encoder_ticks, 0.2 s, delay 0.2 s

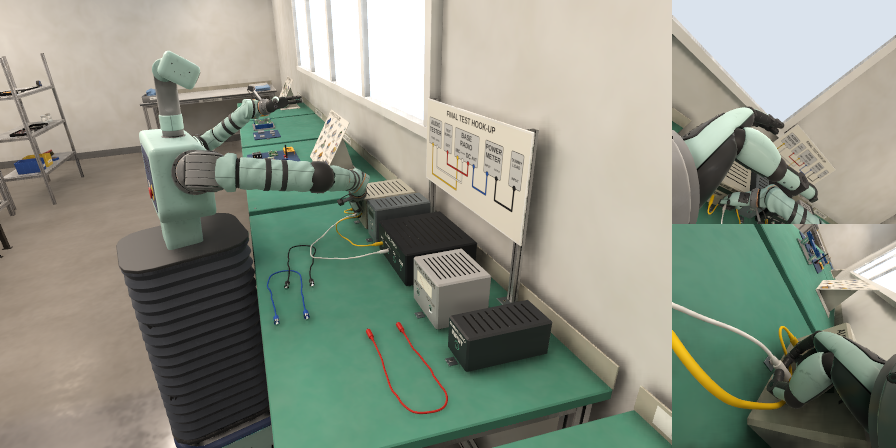R joints 78 33 -88 61 120 -38 -41, 600 -56 888, 20 -6 -98, 24 97 -1, 0, tips 19 31 89, 16 49 92, 5 38 53. L joints 32 66 -1 117 121 -32 80, 464 197 1312, -2 -98 18, -100 2 3, 81, tips 13 10 103, 18 -89 104, 3 -89 105. Torso joints 296. Base. Camera -135 -1375 1553, 40 82 -42, 88 -46 -7
2940,2429,1048,2739,3418,1611,1587,0,19,31,89,16,49,92,5,38,53,2408,2799,2033,3377,3422,1681,2961,81,13,10,103,18,-89,104,3,-89,105,296,0,0,2048

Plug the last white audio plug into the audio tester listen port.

2941,2431,1051,2735,3421,1609,1588,0,17,48,80,19,30,79,5,38,53,2414,2799,2027,3375,3418,1682,2963,81,13,10,103,18,-89,104,3,-89,105,296,0,0,2048
